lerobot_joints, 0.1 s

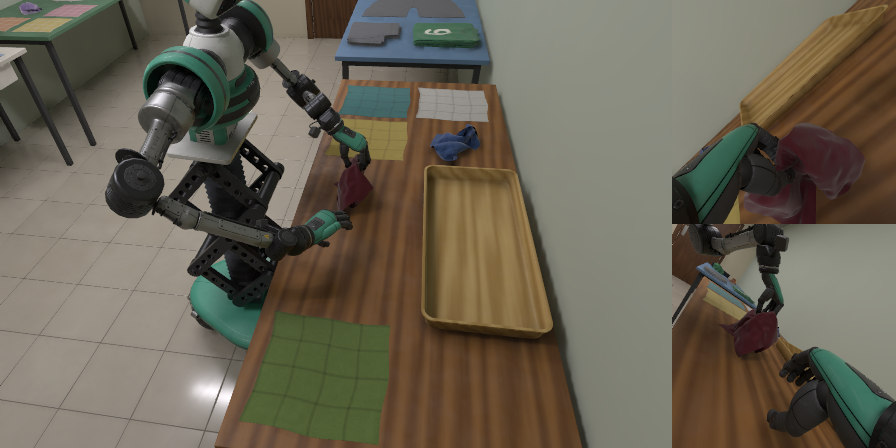R joints -18 81 -17 105 -10 35 61, 382 -264 851, 28 46 -85, 45 72 53, 49, tips 15 15 124, 21 79 126, 4 79 126, -13 80 122, -27 82 109. L joints 34 22 -60 120 5 -93 58, 407 -9 887, 3 0 -100, -99 10 -3, 6, tips 16 -38 125, 21 -57 125, 4 -60 125, -12 -53 121, -27 -55 109. Torso joints 294. Base. Camera 566 -1150 1680, -14 74 -66, 99 16 -3
{"right_j1.pos": -17.7, "right_j2.pos": 80.5, "right_j3.pos": -16.6, "right_j4.pos": 105.2, "right_j5.pos": -9.7, "right_j6.pos": 35.1, "right_j7.pos": 60.6, "right_grip.pos": 51, "right_thumb_x.pos": 15.0, "right_thumb_y.pos": 14.7, "right_thumb_z.pos": 124.3, "right_index_x.pos": 21.1, "right_index_y.pos": 78.8, "right_index_z.pos": 125.7, "right_middle_x.pos": 4.1, "right_middle_y.pos": 79.3, "right_middle_z.pos": 125.7, "right_ring_x.pos": -12.8, "right_ring_y.pos": 80.1, "right_ring_z.pos": 121.7, "right_little_x.pos": -27.2, "right_little_y.pos": 82.3, "right_little_z.pos": 109.0, "left_j1.pos": 34.4, "left_j2.pos": 22.4, "left_j3.pos": -60.2, "left_j4.pos": 119.8, "left_j5.pos": 4.9, "left_j6.pos": -93.3, "left_j7.pos": 58.4, "left_grip.pos": 6, "left_thumb_x.pos": 15.6, "left_thumb_y.pos": -37.6, "left_thumb_z.pos": 124.7, "left_index_x.pos": 21.1, "left_index_y.pos": -57.2, "left_index_z.pos": 125.2, "left_middle_x.pos": 4.1, "left_middle_y.pos": -60.3, "left_middle_z.pos": 125.4, "left_ring_x.pos": -12.0, "left_ring_y.pos": -53.4, "left_ring_z.pos": 121.2, "left_little_x.pos": -27.3, "left_little_y.pos": -55.3, "left_little_z.pos": 109.3, "t1.pos": 294.2, "forward.pos": 0.0, "left.pos": 0.0, "turn_left.pos": 0.0}

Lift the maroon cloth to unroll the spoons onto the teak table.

{"right_j1.pos": -17.7, "right_j2.pos": 80.5, "right_j3.pos": -16.6, "right_j4.pos": 105.2, "right_j5.pos": -9.7, "right_j6.pos": 35.0, "right_j7.pos": 60.6, "right_grip.pos": 51, "right_thumb_x.pos": 15.1, "right_thumb_y.pos": 14.4, "right_thumb_z.pos": 124.3, "right_index_x.pos": 21.2, "right_index_y.pos": 79.1, "right_index_z.pos": 125.7, "right_middle_x.pos": 4.1, "right_middle_y.pos": 79.8, "right_middle_z.pos": 125.7, "right_ring_x.pos": -12.8, "right_ring_y.pos": 80.3, "right_ring_z.pos": 121.7, "right_little_x.pos": -27.2, "right_little_y.pos": 82.1, "right_little_z.pos": 109.0, "left_j1.pos": 34.3, "left_j2.pos": 23.3, "left_j3.pos": -59.4, "left_j4.pos": 120.7, "left_j5.pos": 5.6, "left_j6.pos": -93.4, "left_j7.pos": 58.0, "left_grip.pos": 4, "left_thumb_x.pos": 15.4, "left_thumb_y.pos": -39.2, "left_thumb_z.pos": 124.3, "left_index_x.pos": 20.9, "left_index_y.pos": -55.9, "left_index_z.pos": 124.7, "left_middle_x.pos": 4.2, "left_middle_y.pos": -59.6, "left_middle_z.pos": 125.2, "left_ring_x.pos": -12.5, "left_ring_y.pos": -53.8, "left_ring_z.pos": 121.6, "left_little_x.pos": -27.3, "left_little_y.pos": -55.3, "left_little_z.pos": 109.3, "t1.pos": 294.3, "forward.pos": 0.0, "left.pos": 0.0, "turn_left.pos": 0.0}
